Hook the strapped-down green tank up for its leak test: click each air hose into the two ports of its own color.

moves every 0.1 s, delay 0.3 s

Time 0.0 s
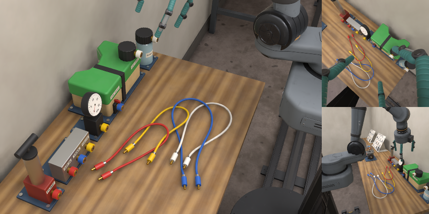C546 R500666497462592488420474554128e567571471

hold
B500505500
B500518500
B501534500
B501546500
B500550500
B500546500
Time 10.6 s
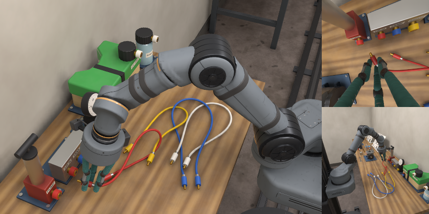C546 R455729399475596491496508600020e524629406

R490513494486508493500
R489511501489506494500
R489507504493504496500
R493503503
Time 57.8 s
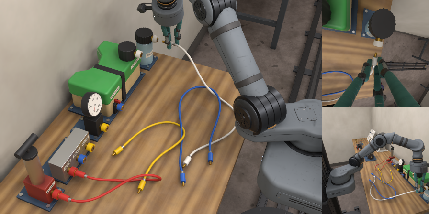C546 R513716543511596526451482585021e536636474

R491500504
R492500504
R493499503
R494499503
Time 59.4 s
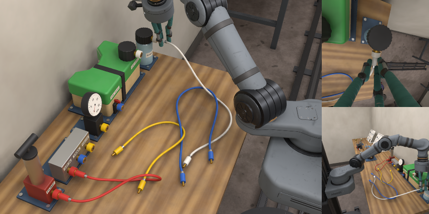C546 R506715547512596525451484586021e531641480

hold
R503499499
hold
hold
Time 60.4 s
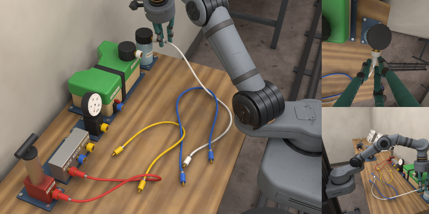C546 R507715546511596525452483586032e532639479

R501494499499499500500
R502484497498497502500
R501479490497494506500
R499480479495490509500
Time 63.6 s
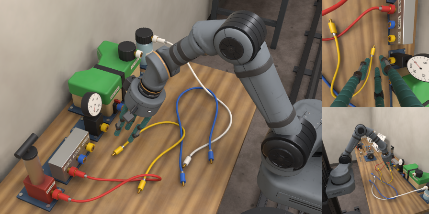C546 R477730449464593506410467472036e543623421

R488514496497501484500
R490515496497502484500
R493516496497501484500
R495518498498501485500
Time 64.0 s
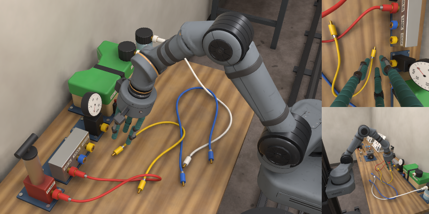C546 R473733448479598503406481473036e533627424

R497519499499501491500
R499517499499500497500
R500511499
R500508500
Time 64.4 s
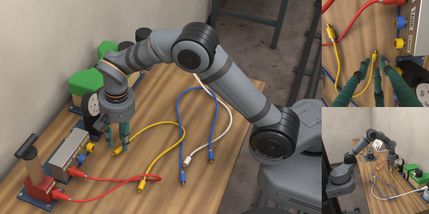C546 R471741447500600501403500476036e519636428

hold
R500504500500500500490
R500504500500500500476
hold
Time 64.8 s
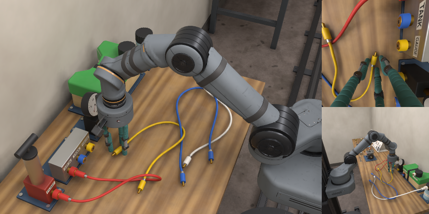C546 R471744446500600500403500475036e518638429

hold
hold
hold
hold
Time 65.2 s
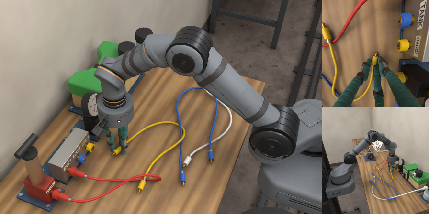C546 R471744446500600500403500475023e518638429

hold
hold
hold
hold
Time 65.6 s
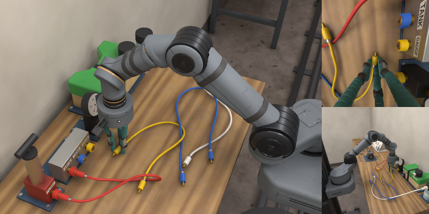C546 R471744446500600500403500475021e518638429

R502495499500503501500
R504487498500507502500
R505484498500512503500
R504486498500515504500
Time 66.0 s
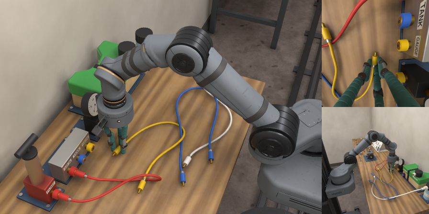C546 R471743446499600500403500477021e519637428

R503489499500517504500
R504490499500518504500e514494492
R504490500500518503500e513496492
R504490500499518503500
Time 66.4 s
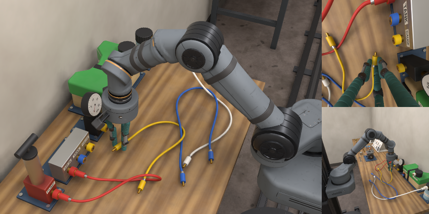C546 R473737445494600501400494498021e525632426

R504491501499518502500
R505492503498518501500
R506493504498518500500
R507495506498519500500
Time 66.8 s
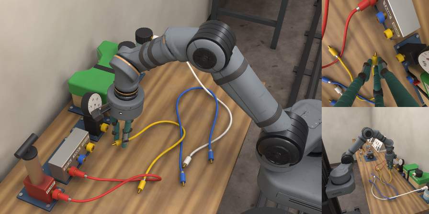C546 R475733446489599502404489526021e530630423

R506499507498519500500
R505501509497518500500
R504503509496517499500
R503505509495517498500
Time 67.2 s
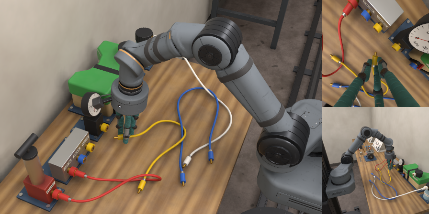C546 R478731448489599502415490552021e532629424

R502506508494517498500
R500506507493517498500
R497506505493517497500
R494507503493516497500
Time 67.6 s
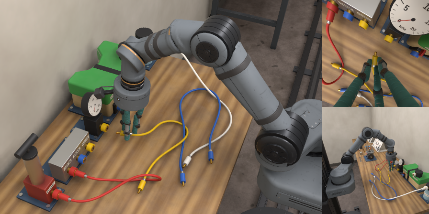C546 R479733452491600497432496573020e531630429

R491505503495512498500
R490502503497507499500
R494500503499503499500
hold
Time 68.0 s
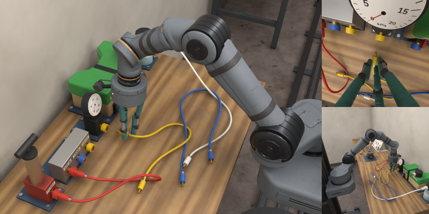C546 R477735454494599489451507587020e526634435

R500500500
hold
hold
R495501501499503500500
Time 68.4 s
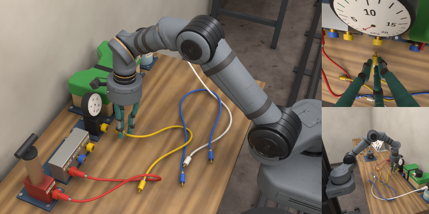C546 R475735454495599488453508588020e524635436

R491501503499506500500
R491501504
R492501504500501501500
R493500503
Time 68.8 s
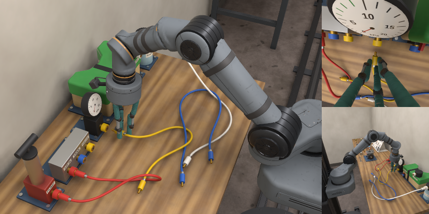C546 R473736455494599488457509590020e523636437

R493500502
R492500504
R491499505501500501500
R489499506
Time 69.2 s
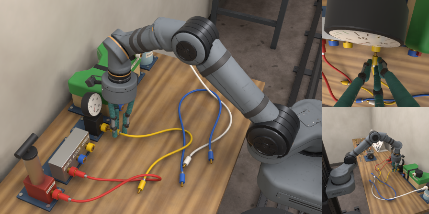C546 R470736456494599488458509590020e521638438

R488499507502500503500
R485499509
R482499511
R484499510
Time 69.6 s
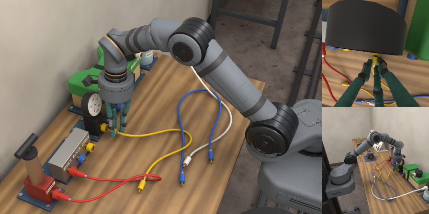C546 R468736457495599488458509590020e519640440

R486499509
R491499505502501504500
R497499502501501503500
R500499500500500501500
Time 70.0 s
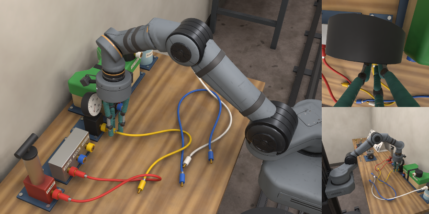C546 R467736457495599487457510590020e518641441

R503499498
hold
hold
R503499498500500499515
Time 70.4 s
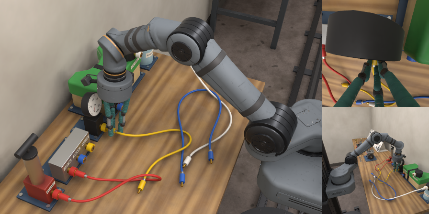C546 R468736457494599487458509590020e520639440

hold
hold
hold
hold
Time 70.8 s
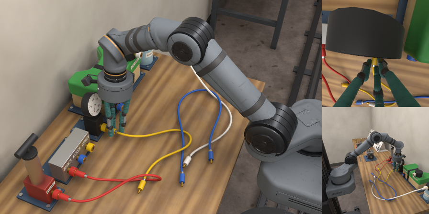C546 R468736457494599488458508590027e520639439

hold
R501498497
R503490497500498501500
R505483496501495503500
R508481493502491505500
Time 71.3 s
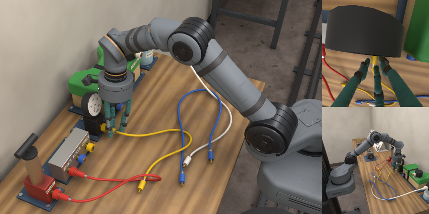C546 R468736457494599488458508590034e520639439

R511485491503487507500
R512491492505485508500
R513494492505484508500
R514496491505484507500
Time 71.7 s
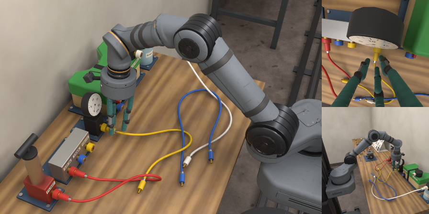C546 R470730455489599490449503586036e527632435

R515497491506485506500
R515498491506485506500e522492484
R515499490506484506500
R515499490506484505500
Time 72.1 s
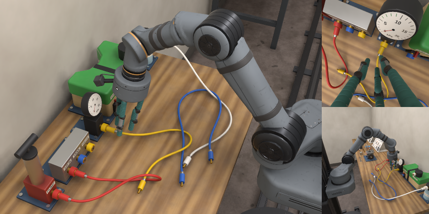C546 R476727452479598494430489571036e537626428

R516500490506484504500
R516501490507483503500
R516501490507483502500
R516501490506483501500
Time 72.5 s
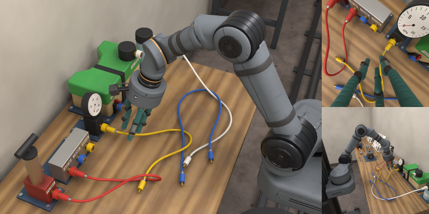C546 R483727448471596497417477551036e546623422

R516501489505483500500
R517501489505483500500
R517501489506483500500
R517502489506483500500
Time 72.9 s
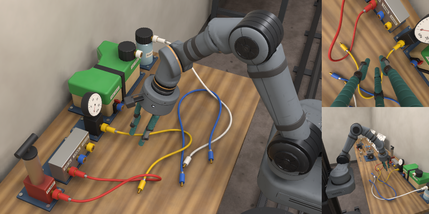C546 R490727443468595499408470525036e552620417

R517502489505483500500
R517501490505483499500
R517501490506483499500
R517501489506483500500
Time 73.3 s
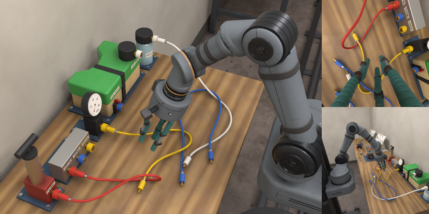C546 R497728438468595499405468498036e558618414

R517501489506483500500
R517501490505483500500
R517502490505483500500
R516502489506483500500
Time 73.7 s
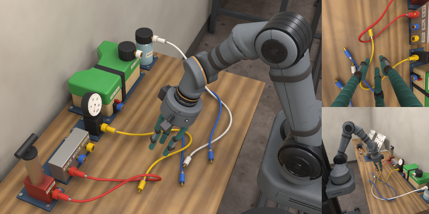C546 R505728434468595499409469471036e564617410

R517502489506483499500
R517501489506483499500
R516501490505483500500
R515501490505484500500
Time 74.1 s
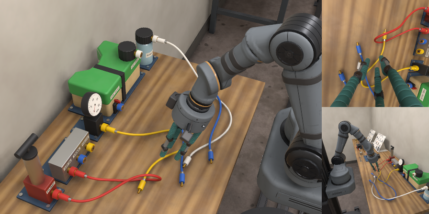C546 R512729429468595499421473445036e570616407

R513501492504487500500
R508501495502493500500
hold
R500501501500500499500
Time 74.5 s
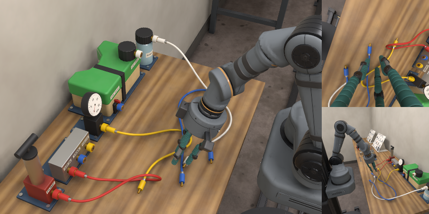C546 R519729424469595499437478426036e576615404

hold
R500500500
hold
hold
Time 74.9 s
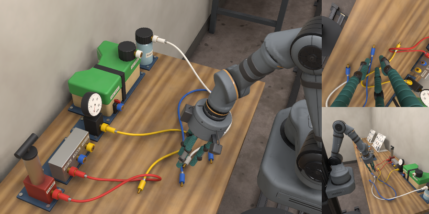C546 R520729424469595499440479423036e576615404

hold
R496508496500500493500
R492515492501499486500
R490520494501499482500
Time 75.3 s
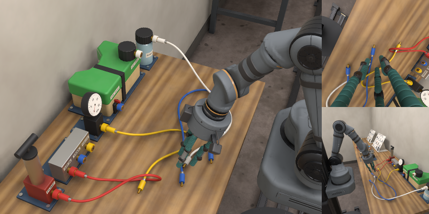C546 R520729424469595499440479423036e577615404

R495522495501500482500
R498522497501500487500
R499521499501500493500
R500516499500500497500
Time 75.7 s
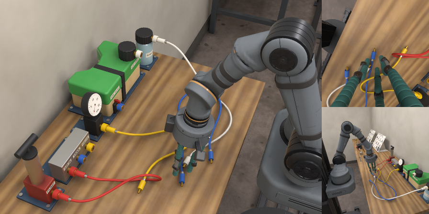C546 R517737421493600500437495422036e558619406

R500510500
hold
R500504500500500500490
R500504500500500500490
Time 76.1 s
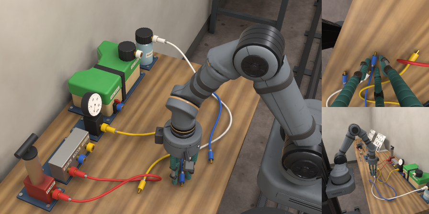C546 R517744420500600500437500422035e550623408

R500504500500500500490
R500504500500500500490
R500504500500500500486
hold
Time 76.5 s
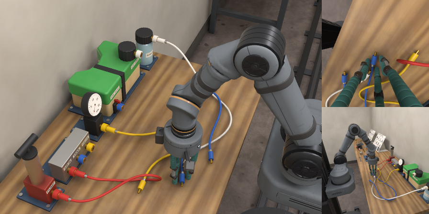C546 R517744420500600500437500422026e550623408

hold
hold
hold
hold
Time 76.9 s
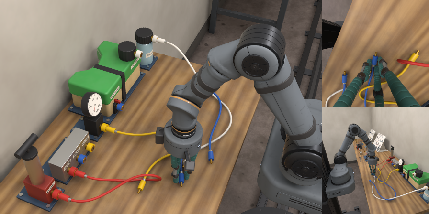C546 R517744420500600500437500422022e550623408

hold
hold
R500493500500503502500
R499483501501506503500
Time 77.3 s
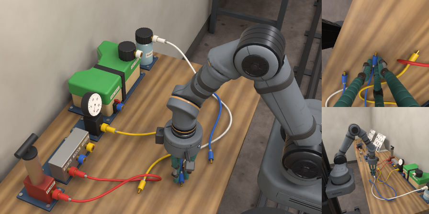C546 R517744420500600500437500422021e550623408

R499477503501510506500
R497479506501514508500
R495483511500516509500
R493486515500516509500
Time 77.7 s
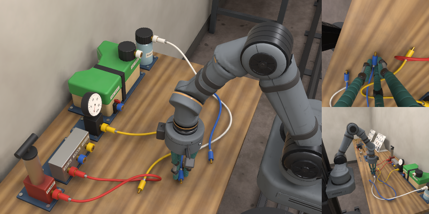C546 R517738421495600501431497428020e557619406

R492489518499516509500
R491491519499517509500
R491494520499517509500
R491496521498517508500
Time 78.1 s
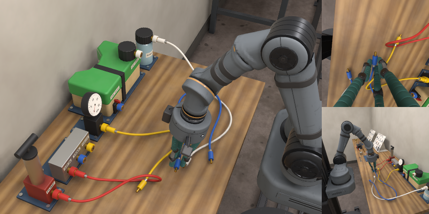C546 R514731427481598504416486447020e564616406

R491497522497517507500
R490498523496517506500
R491499522495517505500
R491499522495517504500
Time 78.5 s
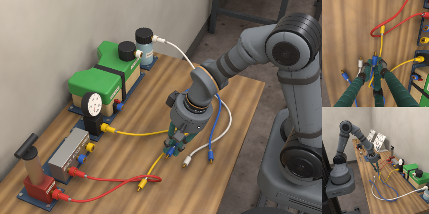C546 R510729436471596507408474471020e565616409

R491499523495517503500
R491500523494518502500
R491500523494518502500
R491500523494517502500
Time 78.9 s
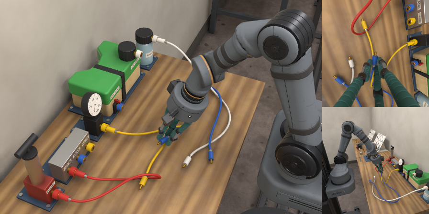C546 R506729446467594507405467498020e562617414

R491500523494517501500
R491501523494518499500
R491501522494518498500
R491501521494517497500
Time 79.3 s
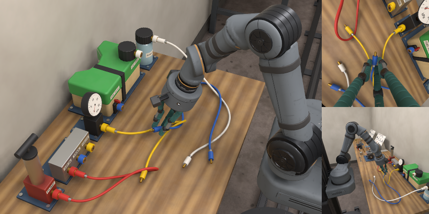C546 R502729456467594507410467527020e557618421

R491502521494517496500
R491503521494517496500
R490504520494517495500
R490504518494517493500
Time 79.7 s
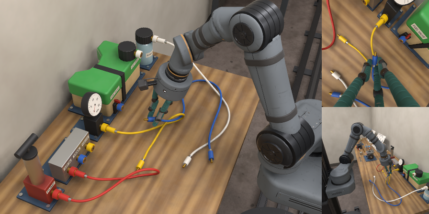C546 R498729466474596506419475553020e550620429

R489506515495516492500
R487509513496516492500
R486511510496516492500
R485511507497516492500
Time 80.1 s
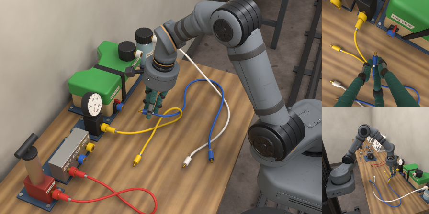C546 R494732474485599502433488573020e540625438

R485508506498512494500
R486505505499507497500
R492502503499503499500
hold
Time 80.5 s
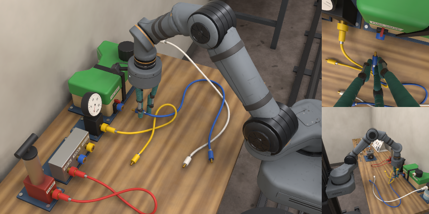C546 R488736477498600499450500587020e529632445

hold
R500500500
hold
hold
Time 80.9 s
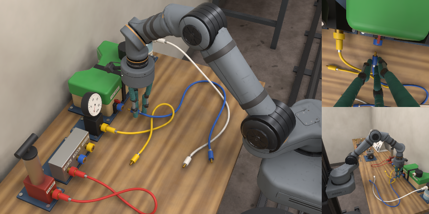C546 R486736478499600498453501588020e527634447

hold
hold
R496501502500504501500
R492502503500507501500
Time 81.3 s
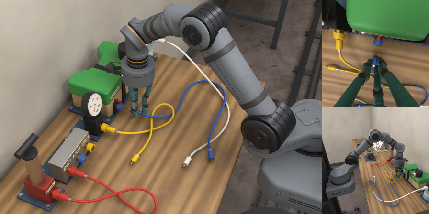C546 R485736478499600498452501588020e527634447

R491502504
R491500504
R493500503
R494500503
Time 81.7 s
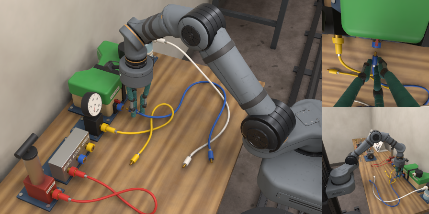C546 R483737479498600499458501591020e525635448

R492500503501500501500
R490500504
R488500506501500502490
R487499507
